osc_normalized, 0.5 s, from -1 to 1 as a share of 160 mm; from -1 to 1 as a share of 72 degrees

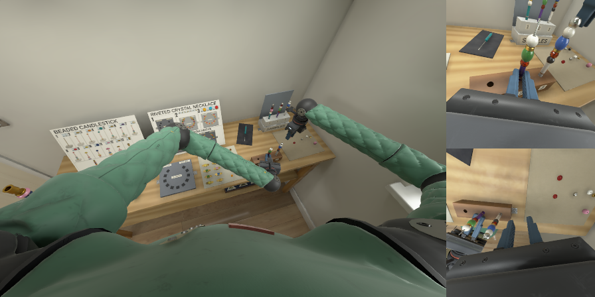R 664 -416 168, 0 0 -100, 53 -85 0, 26. L 589 -297 71, 92 -20 -33, -21 -98 0, 10. Base. Camera 134 -11 847, 56 -2 -83, -4 -100 0

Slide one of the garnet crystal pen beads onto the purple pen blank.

[0.291, -0.491, -0.481, 0.000, 0.000, 0.000, 0.52, 0.000, 0.000, 0.000, 0.000, 0.000, 0.000, 0.99, 0.000, 0.000, 0.000]
